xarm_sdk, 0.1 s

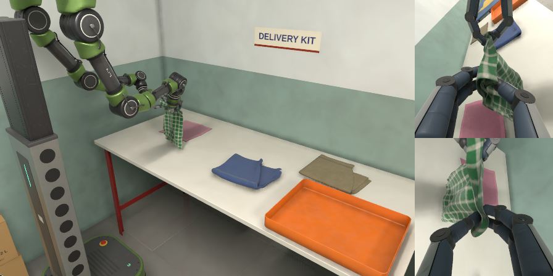R 638 -97 1073, 59 47 -66, 74 0 67, 0, tips 0 -11 145, 12 6 145, -12 4 146. L 639 16 1073, 32 -88 -35, -74 0 -67, 0, tips 0 10 146, 12 -8 147, -12 -7 147. Base. Camera -529 -1392 1704, 67 61 -43, 67 -75 -2
right.set_servo_cartesian([637.9, -96.6, 1072.8, 134.5, -20.5, 110.0])
right.set_gripper_position(0)
right.move_thumb(0.0, -11.3, 144.8)
right.move_index(11.5, 5.9, 145.0)
right.move_middle(-11.5, 4.1, 146.3)
left.set_servo_cartesian([639.0, 16.5, 1073.2, -117.5, -40.7, -141.2])
left.set_gripper_position(2)
left.move_thumb(0.0, 10.3, 146.2)
left.move_index(11.5, -7.7, 147.4)
left.move_middle(-11.5, -6.6, 147.2)
base.move(0.0, 0.0, 0.0)

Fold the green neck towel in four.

right.set_servo_cartesian([625.7, -96.8, 1048.1, 133.9, -20.4, 110.2])
right.move_thumb(0.0, 14.8, 129.9)
right.move_index(11.5, -11.1, 136.0)
right.move_middle(-11.5, -16.1, 135.5)
left.set_servo_cartesian([626.8, 17.6, 1048.4, -116.9, -40.6, -141.6])
left.set_gripper_position(0)
left.move_thumb(0.0, -19.8, 128.5)
left.move_index(11.5, 15.7, 134.3)
left.move_middle(-11.5, 17.4, 134.5)
base.move(0.1, 0.0, 0.0)
